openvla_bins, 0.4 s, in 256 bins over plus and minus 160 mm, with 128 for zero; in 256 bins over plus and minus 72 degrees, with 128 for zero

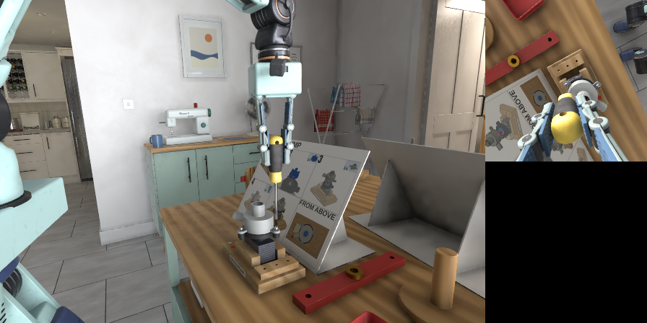R 70 -16 572, 4 98 20, -97 8 -21, 30. Base. Camera 374, -4 -98 -20

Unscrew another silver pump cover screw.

126 128 129 132 218 146 40 128 128 128
